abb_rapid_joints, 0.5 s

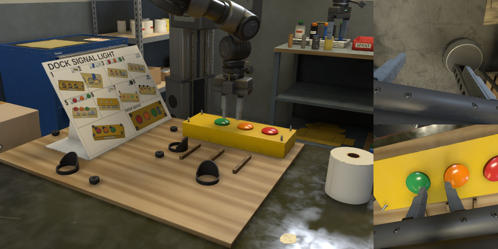R joints 83 42 -112 124 -70 -19 60, 385 -273 98, 0 0 -100, 94 34 0, 35. L joints -18 120 3 136 -58 8 144, 322 463 283, 0 0 -100, 0 -100 0, 110. Torso joints 830. Base. Camera 1095 -1083 458, -71 62 -34, 66 75 0
T_ROB_R: MoveAbsJ [82.6,42.0,-112.0,123.8,-70.1,-19.2,59.8], vmax, fine, tool0;
T_ROB_R: g_MoveTo 34.8;
T_ROB_L: MoveAbsJ [-18.0,119.9,3.2,136.1,-58.0,8.0,144.0], vmax, fine, tool0;
T_ROB_L: g_MoveTo 110.0;
Set_torso [829.7];
Set_base [0.0,0.0,0.0];

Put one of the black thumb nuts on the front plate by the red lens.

T_ROB_R: MoveAbsJ [86.4,64.0,-114.2,120.7,-66.8,-15.0,10.1], vmax, fine, tool0;
T_ROB_L: MoveAbsJ [-17.4,119.9,3.0,135.9,-58.2,8.5,143.8], vmax, fine, tool0;
Set_torso [827.2];
